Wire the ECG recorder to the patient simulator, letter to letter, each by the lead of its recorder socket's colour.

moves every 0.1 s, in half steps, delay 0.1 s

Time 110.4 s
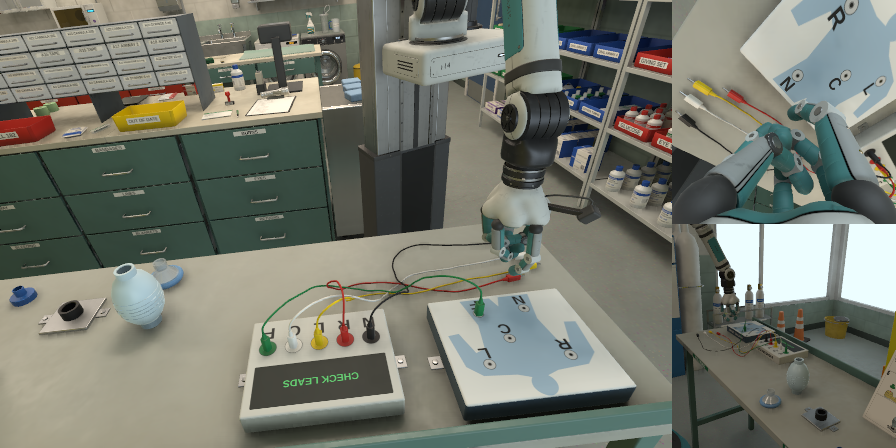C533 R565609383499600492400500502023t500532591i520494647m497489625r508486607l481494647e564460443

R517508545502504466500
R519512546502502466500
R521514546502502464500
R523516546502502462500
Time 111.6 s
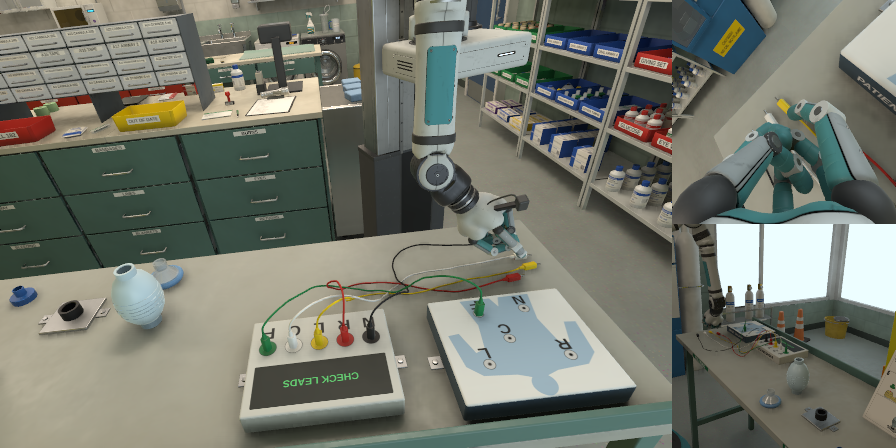C533 R580622407572569491431572508023t500532590i520493647m497489625r508486607l481494647e540482435

R502506502
R500500502
hold
hold
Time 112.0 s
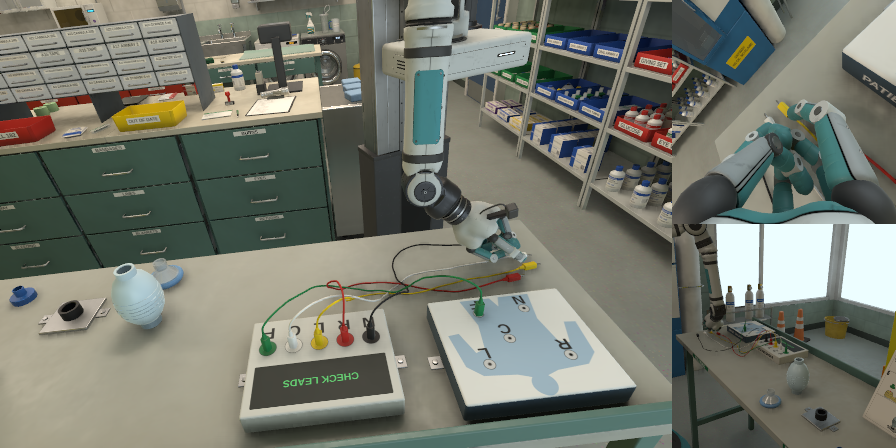C533 R580624407576564490436577509023t500532590i520493647m497489625r508486607l481494647e539484435

R508506501
R520518499498498500500
R529526499498496500500
R529530497500496500500
R523530498
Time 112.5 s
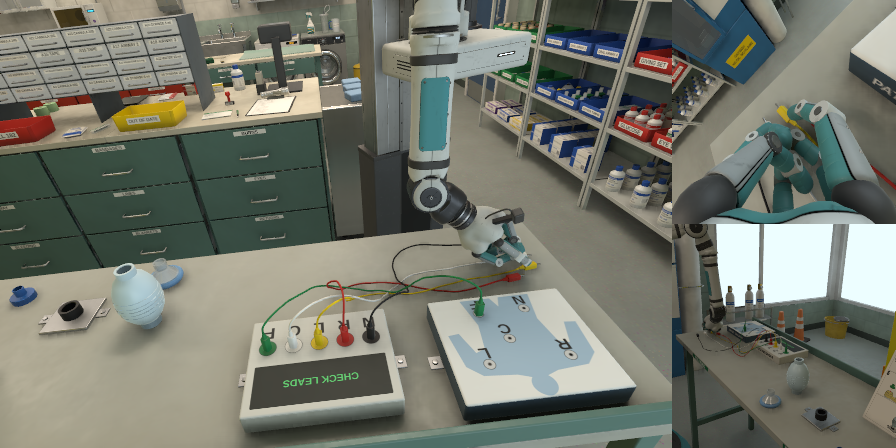C533 R584628406576564491436577507023t500532591i520493647m497489625r508486607l481494647e541488433

R512524500500498500500
R504514501
hold
Rl499501500
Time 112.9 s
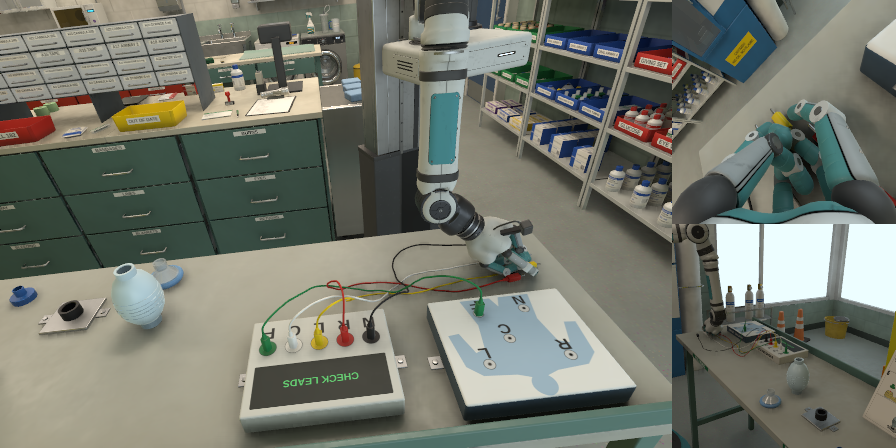C533 R587633406576564493436577507023t500532590i520493647m497489625r508486607l482493647e544493432

Rl498502500
Ri499501500l497502500
Rl497502500
Ri500501500l497502500
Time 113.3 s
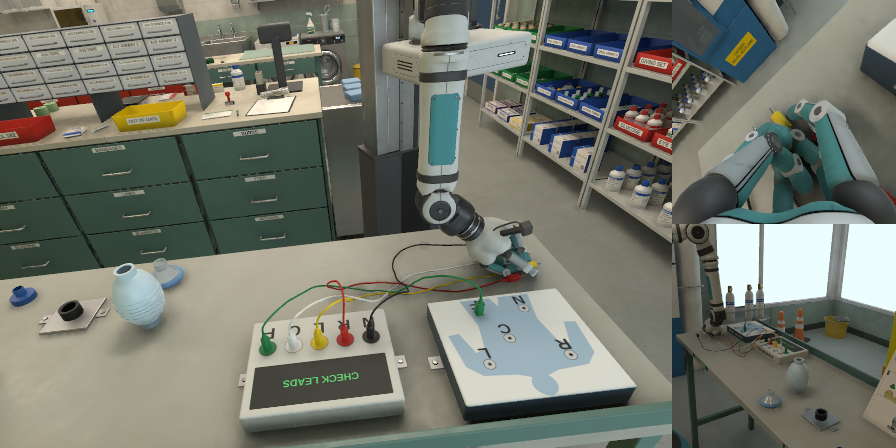C533 R587633406576564493436577507023t500532591i520493647m497489625r508486607l481494646e544493432

Ri490503498l500501500
Ri483506490l501500500
Ri483506490l508502500
Ri484506489l517505490
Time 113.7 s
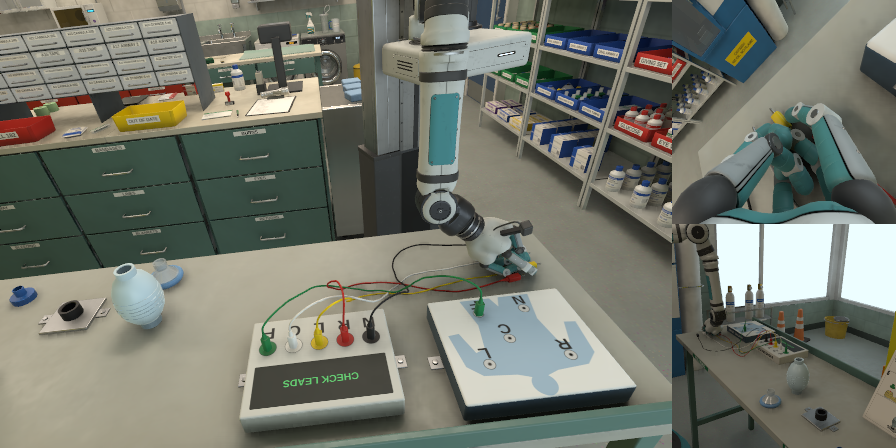C533 R587633406576564493436577507023t500532590i509497642m497489625r508486607l480494647e544493432

Ri485505488
Ri485504488
Rl514503492
Ri485502488
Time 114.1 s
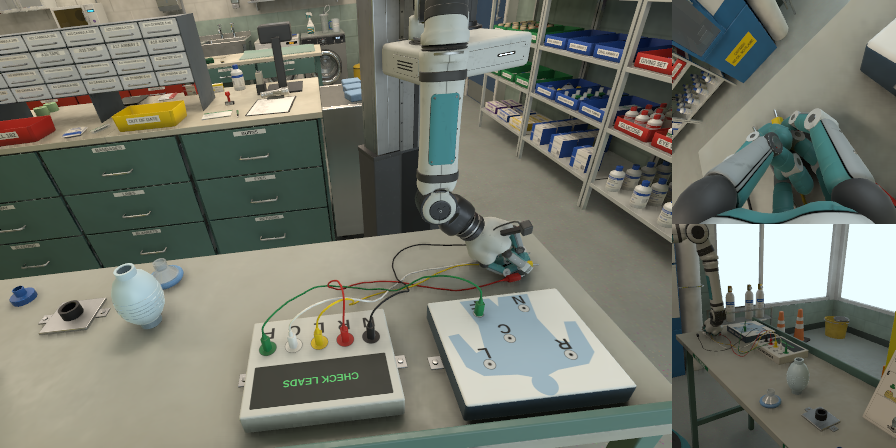C533 R587633406576564493436577507023t500532591i505500639m497489625r508486607l482495645e544493432

hold
hold
R502474502500494512500
R502444500502490523500
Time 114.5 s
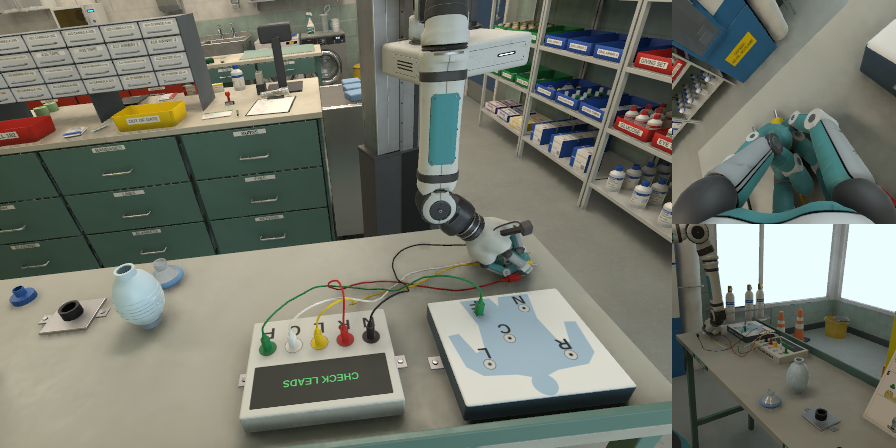C533 R587633406576565493435576507023t500532590i505501639m497489625r508486607l482495646e545490432

R503416496503488529500
R501402494504488535500
R494392487504486537500
R490390478502486537500
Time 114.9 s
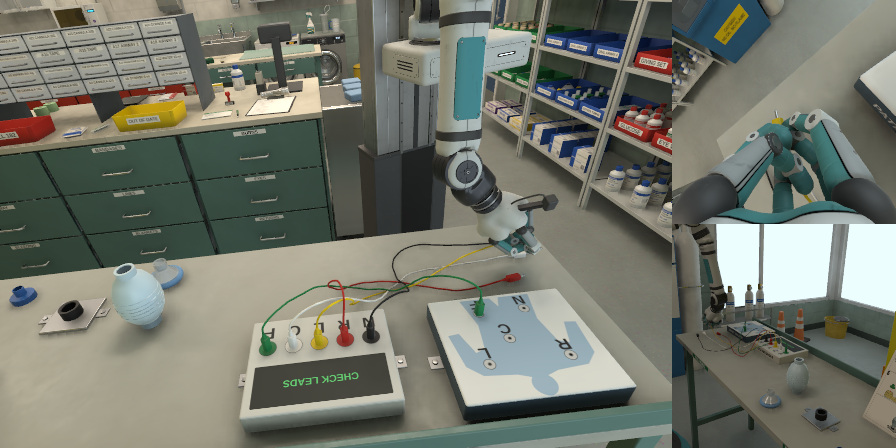C533 R587618405562579500421562502023t500532590i505501639m497489625r508486607l482495645e552472437

R482396462502486537500
R472404449502488537500
R462420435502488537500
R456436424500486536500
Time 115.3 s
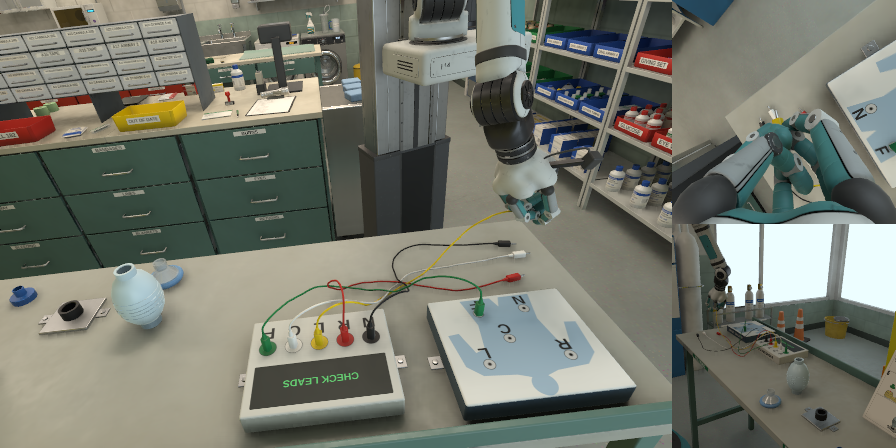C533 R582596398538592505408538495023t500532590i505501639m497489625r508486607l482495645e560452449

R450456414500486538500
R446474412498488538500
R446488412498488536500
R446498412496488536500
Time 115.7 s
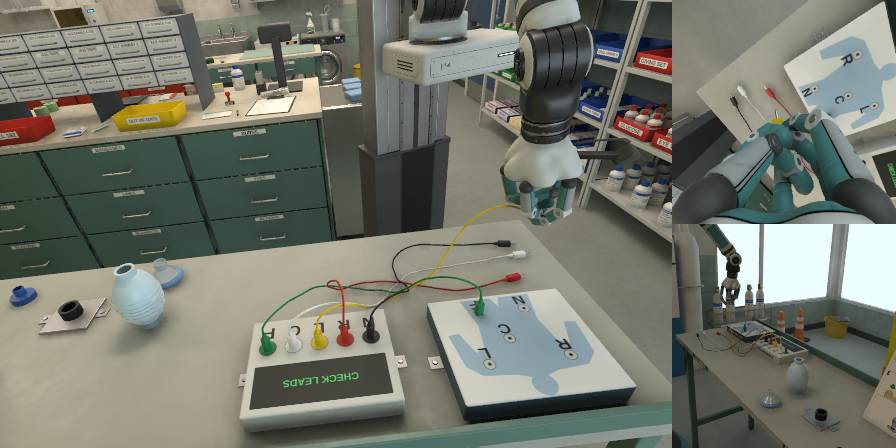C533 R571587380511599507402512485023t500532590i505501639m497489625r508486607l482495645e563453448

R446510412496488538500
R448518412494488537500
R449530416494490537500
R450542421492490537500
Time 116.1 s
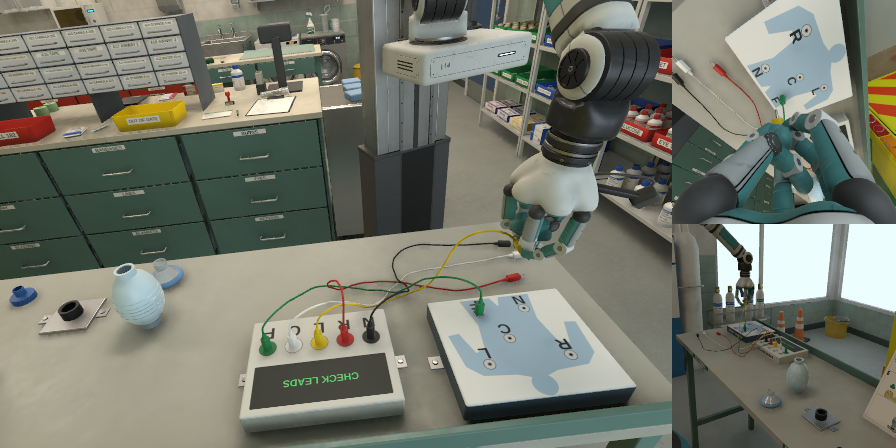C533 R557589358480598503405482476023t500532590i505502639m497489625r508486607l482494645e566470437

R457560430492488537500
R465576443490488537500
R479584466490488537500
R492582485488488536500
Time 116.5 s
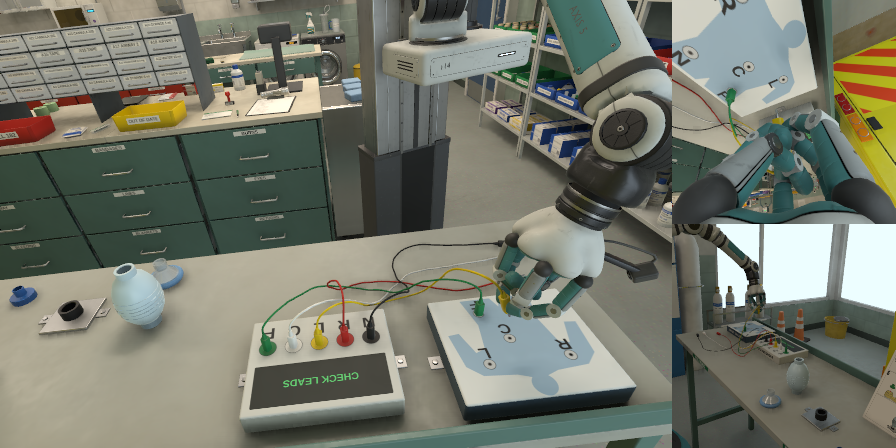C533 R548602343455589496415456471023t500532590i505502639m497489625r508486607l482494645e570492430

R498568498489490531500
R501552504492492525500
R501528504495496515500
R501512504497498506500
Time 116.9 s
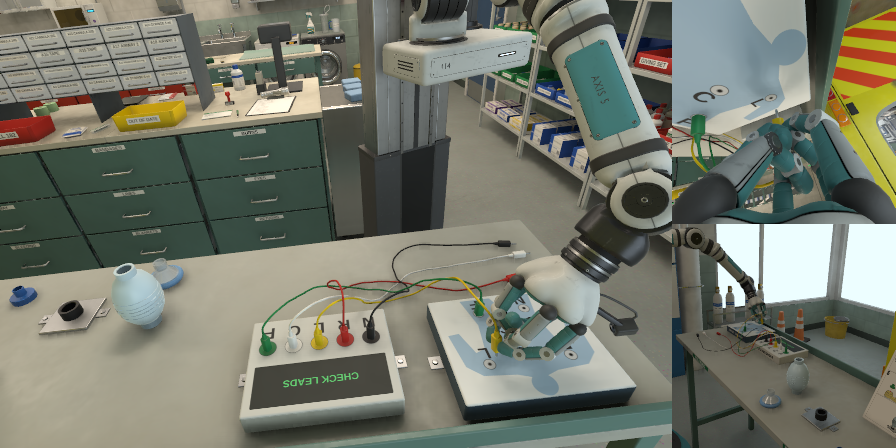C533 R547615341438577487428437469023t500532591i505502639m497489625r508486607l482494645e575504430

hold
hold
hold
hold
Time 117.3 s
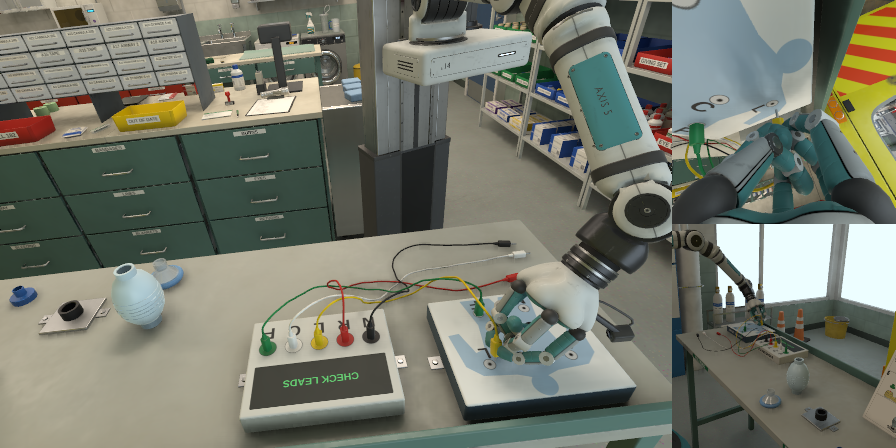C533 R548615341437577486429436470023t500532590i505502639m497489625r508486607l482494645e575503430

R497498504
hold
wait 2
R498502502504502501500
R498506502508506499500
